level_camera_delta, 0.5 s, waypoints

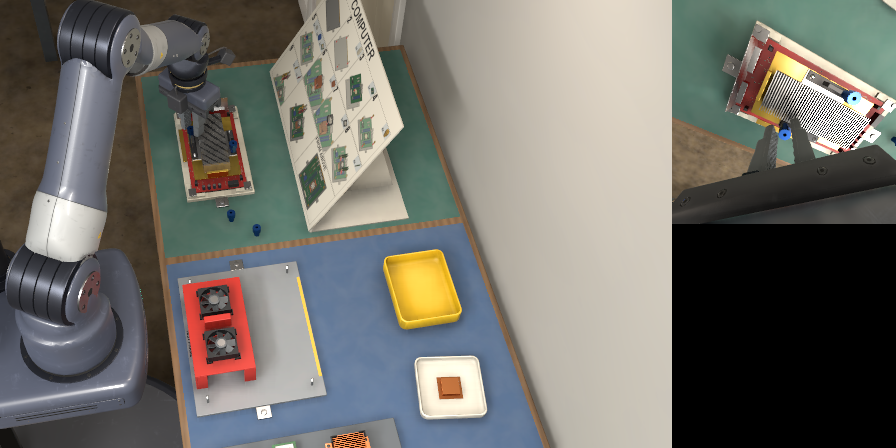R -194 1390 1256, 0 100 0, 83 0 -56, 20. Base. Camera 2269, 5 80 60, 100 -6 0

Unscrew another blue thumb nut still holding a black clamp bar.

R497500501500434500490
